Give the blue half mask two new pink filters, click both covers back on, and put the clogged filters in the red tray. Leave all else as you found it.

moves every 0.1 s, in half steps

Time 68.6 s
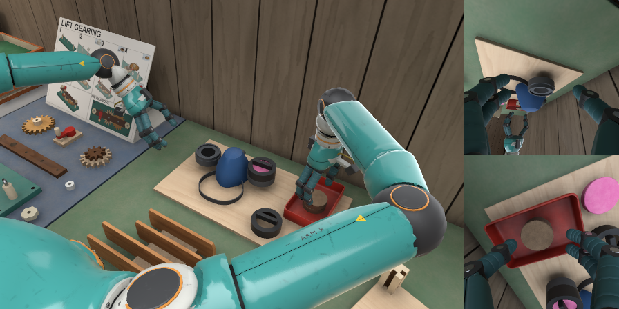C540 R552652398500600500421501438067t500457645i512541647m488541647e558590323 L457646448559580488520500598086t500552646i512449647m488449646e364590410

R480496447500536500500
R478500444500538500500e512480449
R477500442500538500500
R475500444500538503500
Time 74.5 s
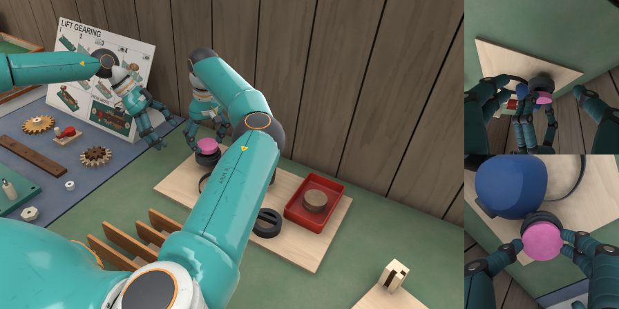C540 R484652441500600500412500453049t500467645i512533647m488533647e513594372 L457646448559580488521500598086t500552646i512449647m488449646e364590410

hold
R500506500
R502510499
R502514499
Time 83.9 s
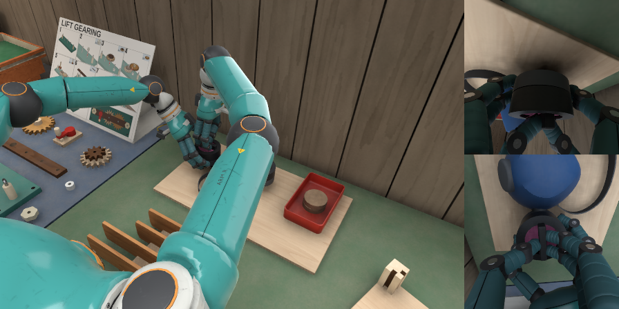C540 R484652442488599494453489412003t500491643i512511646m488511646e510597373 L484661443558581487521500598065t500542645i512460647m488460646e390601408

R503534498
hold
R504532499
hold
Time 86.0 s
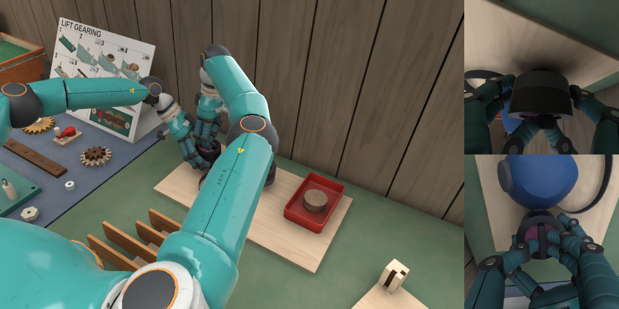C540 R485651442489599493453489412008t500488644i512513647m488514647e510597373 L484661443559580488520500598070t500545645i512457647m488457646e390601408

Rt500498499i500503499m500503499 Lt500503500i500497500m500497500
Lt500505500i500495500m500495500
Rm500502500
Rt500497501
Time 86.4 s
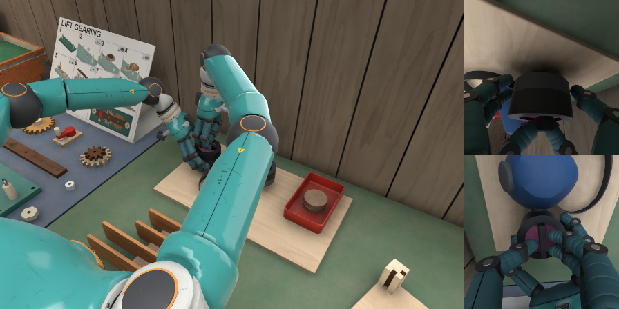C540 R485651442489599494453489412013t500486644i512516646m488516646e510596373 L484661443559580488520500598080t500549645i512453647m488452646e390602408

Rt500497502i500501501 Lt500500501m500499500
R502494499t500492502i500505501m500505501 L498494501t500503501i500496500m500497500
R505466496t500485501i500514500m500513500 L479470506t500510500i500490500m500490500
R514436492500502500500t500478500i500521500m500521500 L459446508t500509500i500490500
R537434480506504505500t500477500i500523500m500522500e554462472 L446438511e448452507
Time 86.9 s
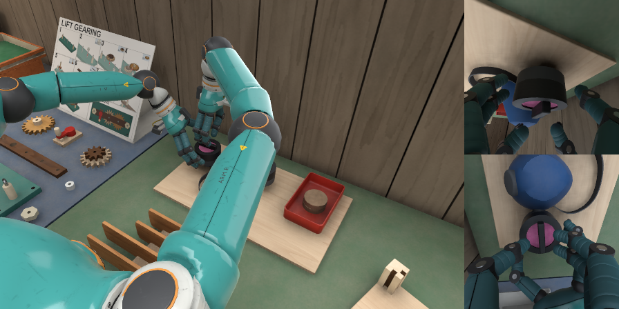C540 R486644441489599494453489413038t500472646i512527647m488527647e511593372 L480655444559580488520500598095t500557646i512445647m488445647e385597409

R564456465511506512500i500516500m500516500 L444446512
R586478455514510515500 L447456512
R595492454515510516500 L447466512
R597496452516510518500 L442470513
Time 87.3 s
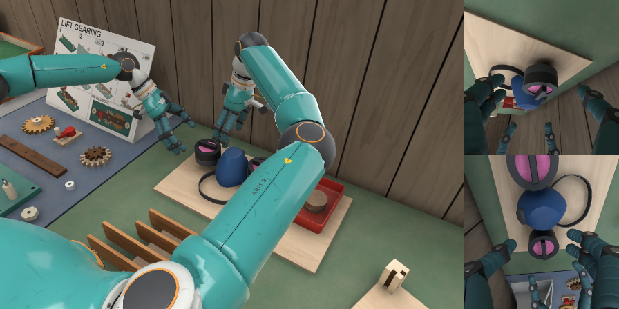C540 R503637433480598505448493415069t500456646i512542647m488542647e534591358 L468645446559580488520500598099t500559646i512442647m488443646e374590410

R593498450519510518500e594508405 L446472511
R592502446519510518500 L468482507
R591506442517512520500 L490494503
R589516438518512521500
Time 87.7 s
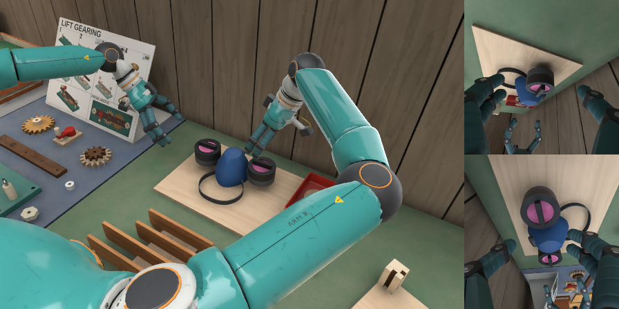C540 R522637422468592520442497419070t500456645i512543647m488542647e552594336 L460642448559580488520500598099t500559646i512442647m488443646e368588409

R584520435521512522500
R577522430522512523500
R570520433521512522500e528488387
R544512459514508512500e512486433
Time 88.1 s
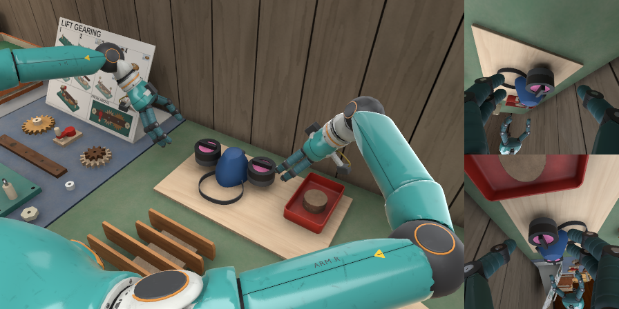C540 R539641408456581538434500425070t500456645i512543647m488543647e562594310 L461642448559580488521500598099t500559646i512442647m488443646e368588409

R516506488
hold
hold
hold
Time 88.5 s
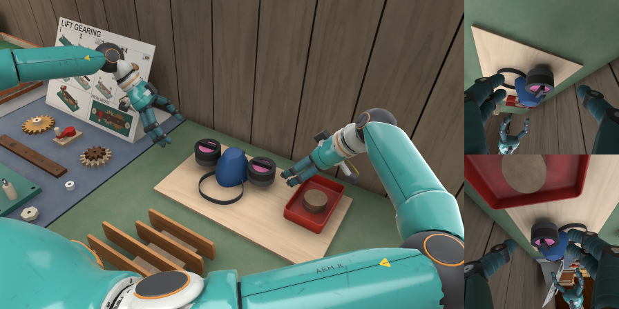C540 R541642407455580541433501425070t500456645i512543647m488543647e562594308 L460642448559580488520500598099t500559646i512442647m488443646e368588410

hold
R500500500
hold
hold
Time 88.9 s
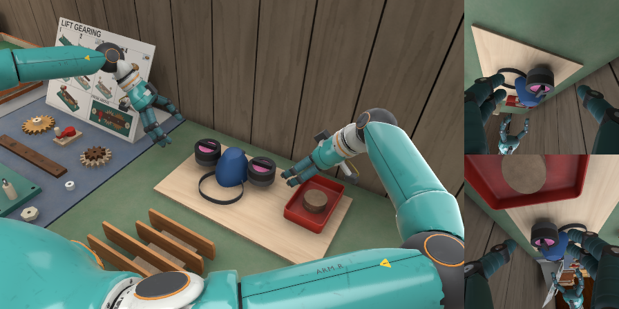C540 R541642406455580540433501425070t500456645i512543647m488543647e562594308 L461642448559580488520500598099t500559646i512442647m488443646e368588409

hold
hold
hold
hold
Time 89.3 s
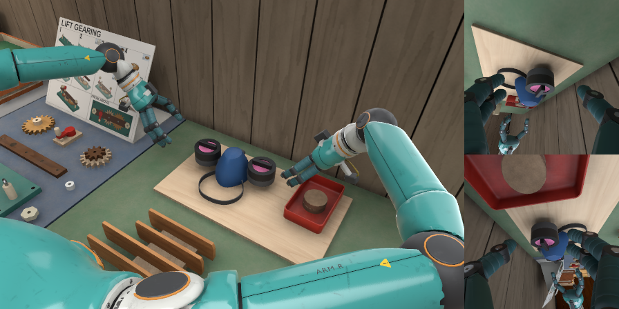C540 R541642406455580540433501425070t500456645i512543647m488543647e562594308 L461642448559580488520500598099t500559646i512442647m488443646e368588409

done
